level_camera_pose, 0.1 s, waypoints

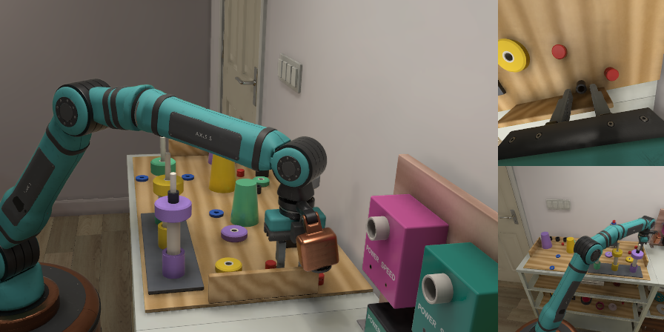R 106 560 987, 0 100 0, 98 0 22, 34. Base. Camera 1436, 1 33 94, 100 -4 0
R527640497500600500598500522034 B500500500

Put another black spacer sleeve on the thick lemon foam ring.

R527647497500600500598500521034
